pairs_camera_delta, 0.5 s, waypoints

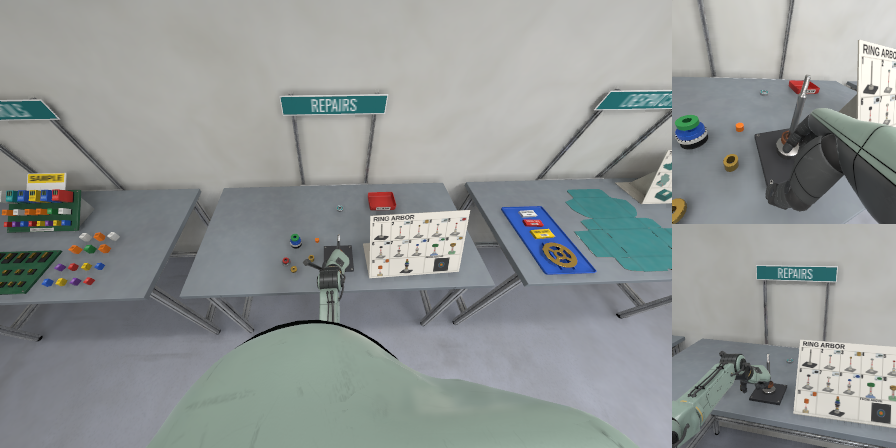R -34 177 989, -32 36 88, 60 -64 48, 37, tips 19 18 148, 20 95 150, 8 52 90, -13 48 80. Base. Head -18 51. Camera 954, 0 -63 -78

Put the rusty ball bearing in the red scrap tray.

position x=+81 y=-24 z=+22 rotation rx=-0.3 ry=+3.7 rz=+4.6 grip=+1 thumb thumb_x=+0 thumb_y=+0 thumb_z=+0 index index_x=+0 index_y=+0 index_z=+0 middle middle_x=+0 middle_y=-1 middle_z=-1 ring ring_x=+0 ring_y=+0 ring_z=+0 | base forward=+0 left=+0 turn_left=+0.0
